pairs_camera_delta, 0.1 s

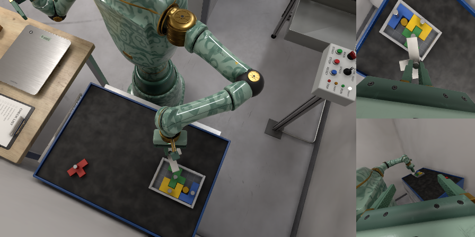R -486 -392 845, 60 78 -18, -80 58 -15, 110. L -29 125 901, -2 58 81, -100 -4 0, 15. Base. Camera 1963, 0 -32 -95

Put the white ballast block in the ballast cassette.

R: position x=+0 y=+0 z=+0 | L: position x=-12 y=+21 z=-8 rotation rx=-0.5 ry=+5.2 rz=+15.7 grip=-15 | base forward=+0 left=+0 turn_left=+0.0
